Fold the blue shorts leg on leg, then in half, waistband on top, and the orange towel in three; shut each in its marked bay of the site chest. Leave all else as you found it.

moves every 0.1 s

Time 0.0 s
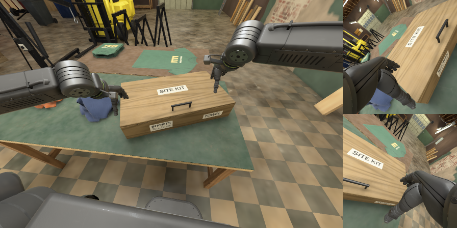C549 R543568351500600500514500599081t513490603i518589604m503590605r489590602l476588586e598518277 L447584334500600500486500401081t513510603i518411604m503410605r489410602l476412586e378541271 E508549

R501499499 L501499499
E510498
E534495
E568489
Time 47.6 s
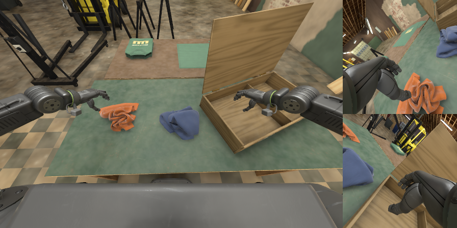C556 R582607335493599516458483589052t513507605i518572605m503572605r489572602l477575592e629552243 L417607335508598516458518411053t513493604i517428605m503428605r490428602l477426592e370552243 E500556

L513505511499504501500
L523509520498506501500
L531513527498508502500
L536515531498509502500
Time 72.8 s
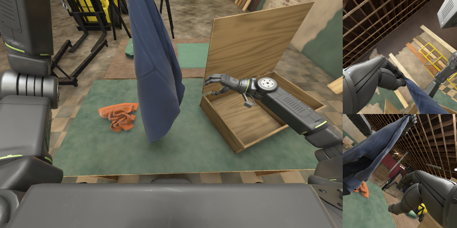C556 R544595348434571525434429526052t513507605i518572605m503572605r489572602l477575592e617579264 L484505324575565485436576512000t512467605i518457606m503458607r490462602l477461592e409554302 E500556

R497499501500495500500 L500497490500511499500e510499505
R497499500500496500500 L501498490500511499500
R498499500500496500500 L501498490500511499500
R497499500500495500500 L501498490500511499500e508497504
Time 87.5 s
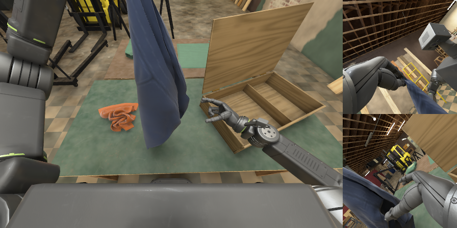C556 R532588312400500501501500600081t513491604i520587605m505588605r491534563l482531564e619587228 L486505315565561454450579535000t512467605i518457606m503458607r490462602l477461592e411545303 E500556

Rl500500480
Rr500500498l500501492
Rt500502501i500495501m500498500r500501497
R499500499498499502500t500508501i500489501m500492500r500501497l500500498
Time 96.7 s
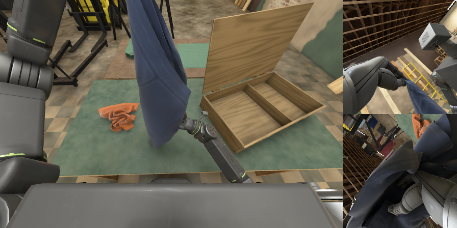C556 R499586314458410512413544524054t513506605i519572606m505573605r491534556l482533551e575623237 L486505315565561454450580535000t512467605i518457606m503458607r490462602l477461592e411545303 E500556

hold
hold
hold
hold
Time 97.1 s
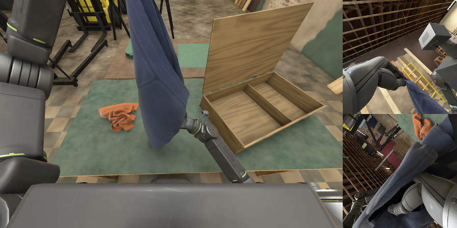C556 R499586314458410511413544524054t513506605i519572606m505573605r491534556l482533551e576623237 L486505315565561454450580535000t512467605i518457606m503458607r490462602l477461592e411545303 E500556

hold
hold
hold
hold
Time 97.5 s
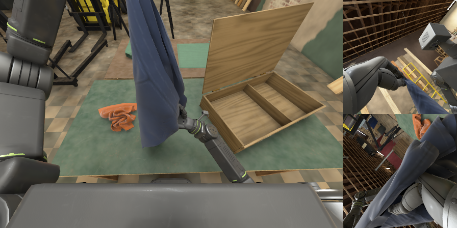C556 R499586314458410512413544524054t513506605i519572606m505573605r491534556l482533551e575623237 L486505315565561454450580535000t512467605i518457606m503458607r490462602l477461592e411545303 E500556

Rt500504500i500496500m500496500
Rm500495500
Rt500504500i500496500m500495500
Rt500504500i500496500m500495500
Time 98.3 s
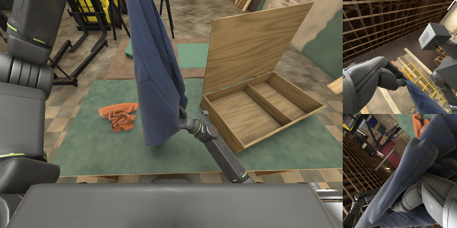C556 R499586314458410512413544524036t513514605i519563606m505562605r491534556l482533551e575623237 L486505315565561454450580535000t512467605i518457606m503458607r490462602l477461592e411545303 E500556

Rt500505500i500494500m500495500
Rt500505500i500494500m500495500
Rt500505500i500494500m500495500
Rt500505500i500494500m500495500
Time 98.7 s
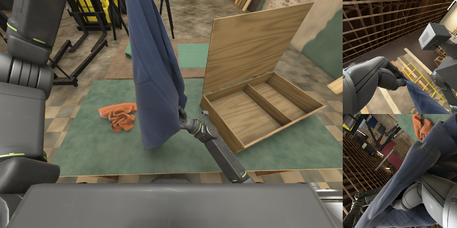C556 R499586314458410512413544524024t513519605i519556606m505556605r491534556l482533551e575623237 L486505315565561454450580535000t512467605i518457606m503458607r490462602l477461592e411545303 E500556

Rt500505500i500494500m500495500
Rt500505500i500494500m500495500
Rt499505500i500494500m500495500
Rt499506500i500494500m500495500
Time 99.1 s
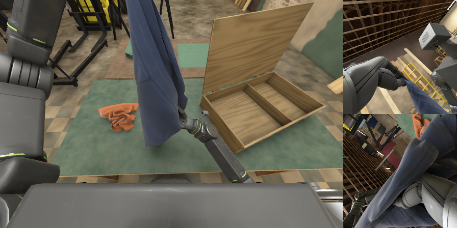C556 R499586314458410512413544524012t513525605i520549606m505550605r491534556l482533551e575623237 L486505315565561454450580535000t512467605i518457606m503458607r490462602l477461592e411545303 E500556

Rt500506500i500493500m500495500
Rt500506500i500493499m500495500
Rt500506499i500493498m500495500
Rt500506500m500495500
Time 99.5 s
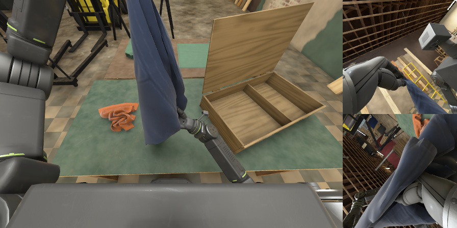C556 R499586314458410512413544524000t513532605i520541605m505544605r491534556l482533551e575623237 L486505315565561454450580535000t512467605i518457606m503458607r490462602l477461592e411545303 E500556

Rt500506500m500495500
Rt500507499m500494499
Rt501512498m499496498
Rt503528488i496491496m498487492r500500498l500500498
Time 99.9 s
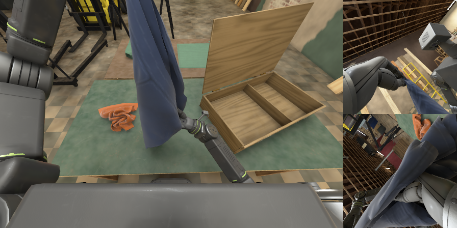C556 R499586314458410512413544524000t512532606i520540605m506543607r491534556l482533551e575623237 L486505315565561454450580535000t512467605i518457606m503458607r490462602l477461592e411545303 E500556

Rt506543473i493483491m497479485
Rt509549464i492477486m496473480r500500497l501500498
Ri493477485l501501498
Rt509545466i492480487r500500498
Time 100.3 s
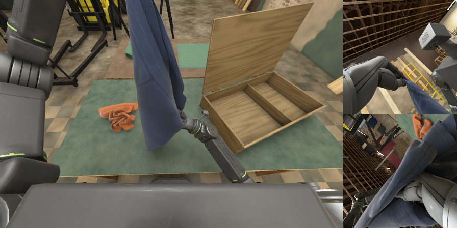C556 R499586314458410512413544524000t513540604i519537604m505543606r492534553l482533548e575623237 L486505315565561454450580535000t512467605i518457606m503458607r490462602l477461592e411545303 E500556

Rt508543467m496474481r500500498l501500498
Rr500500498l500500498
Rr500500498
Rr500500498l500500498
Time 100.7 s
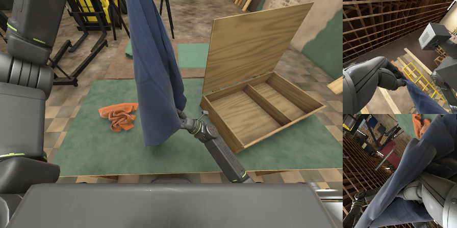C556 R499586314458410512413544524000t513541604i520537604m505542606r492534551l482533546e575623237 L486505315565561454450580535000t512467605i518457606m503458607r490462602l477461592e411545303 E500556

Rr500500498
Rr500501498l500501498
Rr500501498
hold
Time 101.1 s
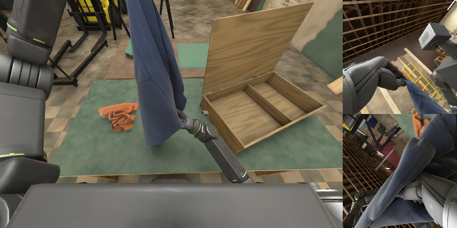C556 R499586314458410512413544524000t513541604i520537604m505542606r492534548l482534544e575623237 L486505315565561454450580535000t512467605i518457606m503458607r490462602l477461592e411545303 E500556

R501499499r500501499l500501499
R504498498
R507497497
R512495495r500501499
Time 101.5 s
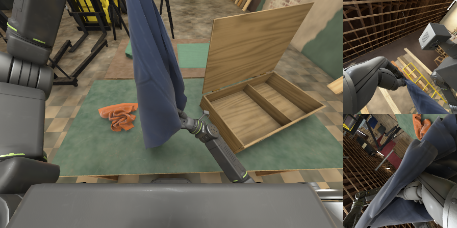C556 R500585314458410512413544524000t513541604i520537604m505542606r492535548l482535543e576623237 L486505315565561454450580535000t512467605i518457606m503458607r490462602l477461592e411545303 E500556

R517494493
R520493492e517494494
R521492492
R520492492
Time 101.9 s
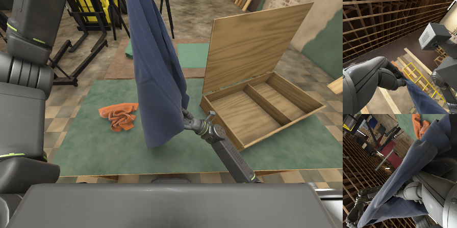C556 R507583312458410512413544524000t513541604i520537604m505542606r492536547l482535543e582621234 L486505315565561454450580535000t512467605i518457606m503458607r490462602l477461592e411545303 E500556

R520492493
R520493492
R520493492
R520492492
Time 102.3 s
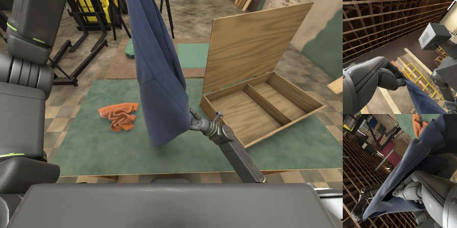C556 R514581309458410512413544524000t513541604i520537604m505542606r492536547l482535543e587619231 L486505315565561454450580535000t512467605i518457606m503458607r490462602l477461592e411545303 E500556

R519492492
R517493493
R513495494
R508497497
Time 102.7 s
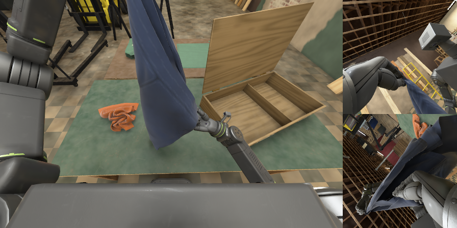C556 R520578307458410512413544524000t513541604i520537604m505542606r492536547l482535543e590616228 L486505315565561454450580535000t512467605i518457606m503458607r490462602l477461592e411545303 E500556

hold
hold
hold
hold
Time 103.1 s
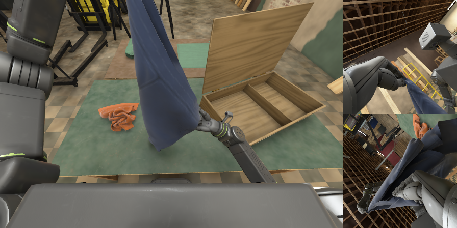C556 R521578307458410512413544524000t513541604i520537604m505542606r492536547l482535543e591616227 L486505315565561454450580535000t512467605i518457606m503458607r490462602l477461592e411545303 E500556

hold
hold
hold
hold
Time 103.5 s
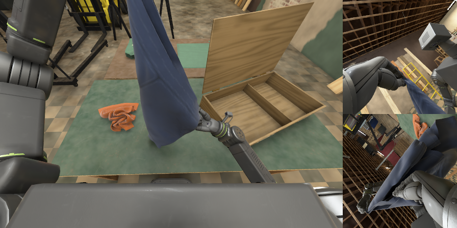C556 R521578307458410511413544524000t513541604i520537604m505542606r492536547l482535543e591616227 L486505315565561454450580535000t512467605i518457606m503458607r490462602l477461592e411545303 E500556

hold
hold
hold
hold
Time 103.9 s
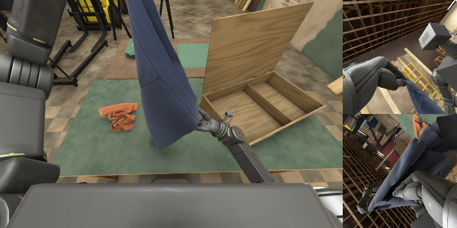C556 R521578307458410511413544524000t513541604i520537604m505542606r492536547l482535543e591616227 L486505315565561454450580535000t512467605i518457606m503458607r490462602l477461592e411545303 E500556

hold
hold
hold
hold
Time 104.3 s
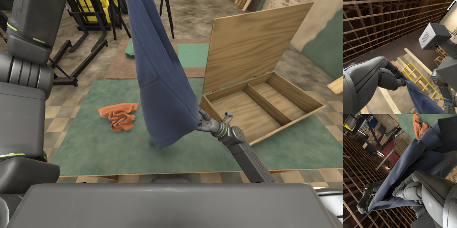C556 R521578307458410512413544524000t513541604i520537604m505542606r492536547l482535543e591616227 L486505315565561454450580535000t512467605i518457606m503458607r490462602l477461592e411545303 E500556

hold
hold
hold
hold
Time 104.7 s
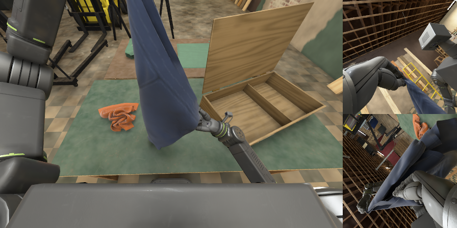C556 R521578307458410511413544524000t513541604i520537604m505542606r492536547l482535543e591616227 L486505315565561454450580535000t512467605i518457606m503458607r490462602l477461592e411545303 E500556

Ri492481488
hold
hold
hold
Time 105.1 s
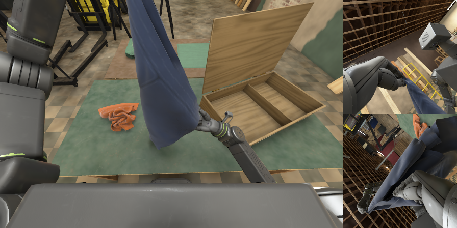C556 R521578307458410512413544524000t513541604i520538604m505542606r492536547l482535543e591616227 L486505315565561454450580535000t512467605i518457606m503458607r490462602l477461592e411545303 E500556

hold
hold
hold
hold
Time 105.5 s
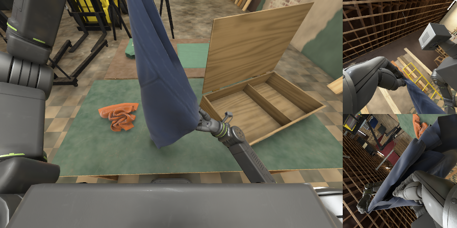C556 R521578307458410512413544524000t513541604i520538604m505542606r492536547l482535543e591616227 L486505315565561454450580535000t512467605i518457606m503458607r490462602l477461592e411545303 E500556

hold
hold
hold
hold
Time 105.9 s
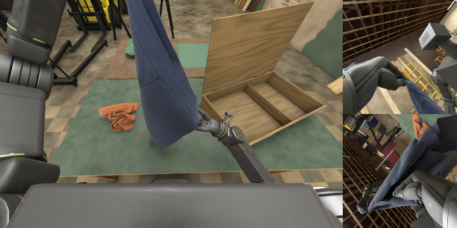C556 R521578307458410512413544524000t513541604i520538604m505542606r492536547l482535543e591616227 L486505315565561454450580535000t512467605i518457606m503458607r490462602l477461592e411545303 E500556

hold
hold
hold
hold
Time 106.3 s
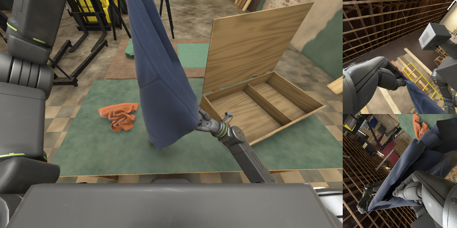C556 R521578307458410512413544524000t513541604i520538604m505542606r492536547l482535543e591616227 L486505315565561454450580535000t512467605i518457606m503458607r490462602l477461592e411545303 E500556

hold
hold
hold
hold
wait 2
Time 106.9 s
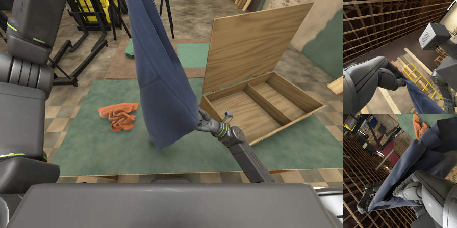C556 R521578307458410512413544524000t513541604i520538604m505542606r492536547l482535543e591616227 L486505315565561454450580535000t512467605i518457606m503458607r490462602l477461592e411545303 E500556

hold
hold
hold
hold
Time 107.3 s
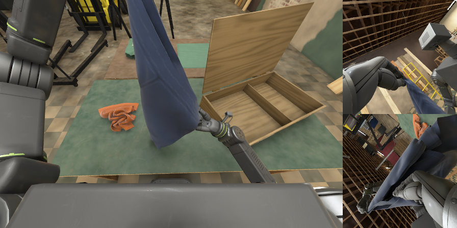C556 R521578307458410512413544524000t513541604i520538604m505542606r492536547l482535543e591616227 L486505315565561454450580535000t512467605i518457606m503458607r490462602l477461592e411545303 E500556

hold
hold
hold
hold
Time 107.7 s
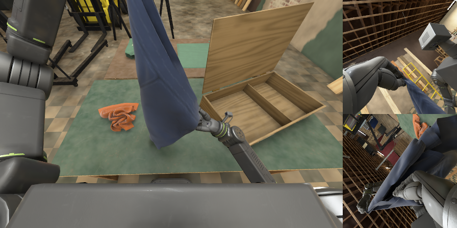C556 R521578307458410512413544524000t513541604i520538604m505542606r492536547l482535543e591616227 L486505315565561454450580535000t512467605i518457606m503458607r490462602l477461592e411545303 E500556

hold
hold
hold
hold
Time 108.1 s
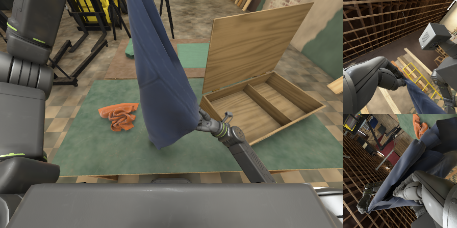C556 R521578307458410512413544524000t513541604i520538604m505542606r492536547l482535543e591616227 L486505315565561454450580535000t512467605i518457606m503458607r490462602l477461592e411545303 E500556

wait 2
R502498499501501499500 L498499499501499501500
R504496499502502497500 L497499500
R507493500503503495500 L495500499501497501500
R510490501504505493500 L495501499500495501500
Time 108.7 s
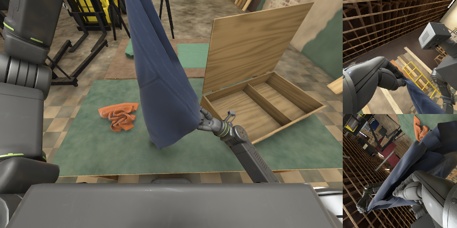C556 R522577307455412511416546527000t513541604i520538604m505542606r492536547l482535543e592615227 L485505315566562456449579534000t512467605i518457606m503458607r490462602l477461592e410545303 E500556

R511489502505505492500 L495502498500494501500e492507496
R511489502506506492500 L495502498500494500500e492508496
R511489503506506492500 L495501498500494500500e493508496
R511489502506506492500 L494501498500494500500
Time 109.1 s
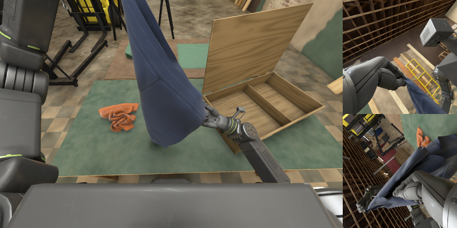C556 R526574309447416508423552536000t513541604i520538604m505542606r492536547l482535543e597612228 L483506315568562461446579530000t512467605i518457606m503458607r490462602l477461592e407547301 E500556

R511488502505505492500 L495501498501494501500
R511487502506505493500 L495501498501494501500
R511488502506505493500 L495501497501493501500
R511489501506506493500 L494501497500493500500
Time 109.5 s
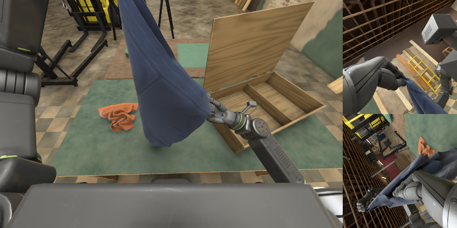C556 R529569310439421506430556544000t513541604i520538604m505542606r492536547l482535543e603608229 L482506315571563468443578526000t512467605i518457606m503458607r490462602l477461592e404548299 E500556

R511489502505506492500 L494501497500494500500
R511489502505506492500 L494502498500494501500
R511489502505506492500 L495502498500494501500e493506496
R511489502505506492500 L495501498500494501500e494507496
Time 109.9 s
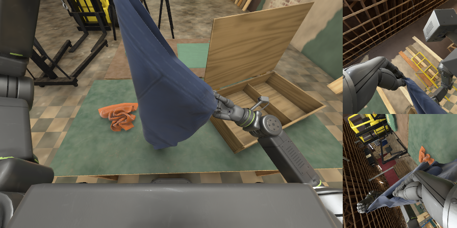C556 R533566311432427506440560553000t513541604i520538604m505542606r492536547l482535543e608603229 L480507315572563473440577522000t512467605i518457606m503458607r490462602l477461592e400549296 E500556

R511488501506505492500 L495501498500494500500
R510488501506505493500 L495501498501494501500
R509490501505504494500 L496501498501494500500
R507492501503504495500 L496500498
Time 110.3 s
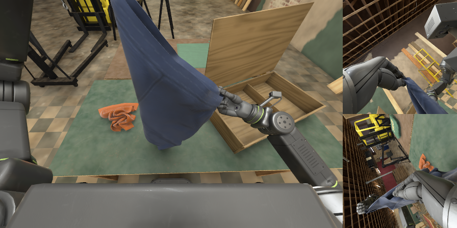C556 R536562312426433506448561560000t513541604i520538604m505542606r492536547l482535543e612598229 L479508315574564479439577518000t512467605i518457606m503458607r490462602l477461592e397550294 E500556

R504495500502502497500 L498500498500498500500
hold
hold
hold
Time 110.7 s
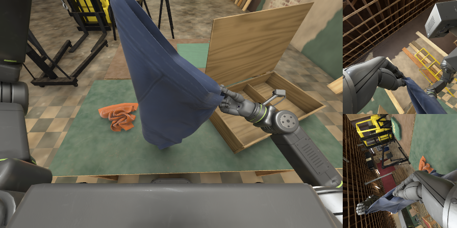C556 R537562312425434506450562561000t513541604i520538604m505542606r492536547l482535543e613597229 L478508315574564479438577517000t512467605i518457606m503458607r490462602l477461592e396551293 E500556

hold
hold
hold
L499499499
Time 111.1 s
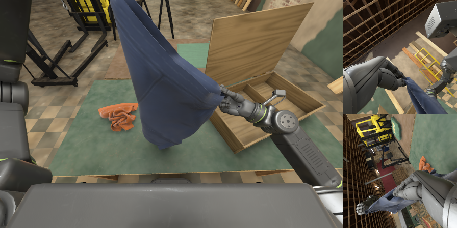C556 R537562312425434506450562561000t513541604i520538604m505542606r492536547l482535543e613597229 L478508315574564479438577517000t512467605i518457606m503458607r490462602l477461592e396551293 E500556

hold
hold
R499499500502501498500 L498500500500498500500
R499497502504502496500 L496500502500496501500
